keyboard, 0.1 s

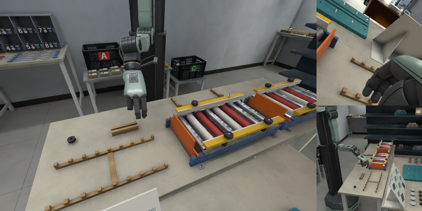R -67 371 470, 2 100 -3, 13 -3 -99, 41, tips 19 26 148, 31 86 150, 8 86 150, -13 48 79. Base. Camera 487, 1 59 81, 100 -2 0

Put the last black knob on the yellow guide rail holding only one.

> a28 f5 s7 e1 x1
